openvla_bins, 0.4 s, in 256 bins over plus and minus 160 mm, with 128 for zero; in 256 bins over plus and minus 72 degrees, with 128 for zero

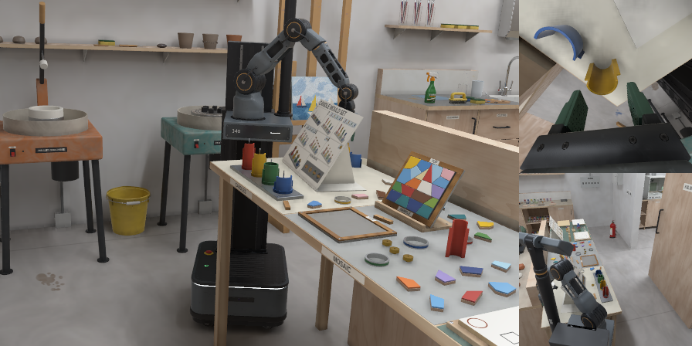R 357 -152 2402, -6 96 27, -98 -11 16, 60. Base. Camera 1426, 5 -96 -27

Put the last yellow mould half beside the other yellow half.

128 145 133 128 129 128 88 128 128 128
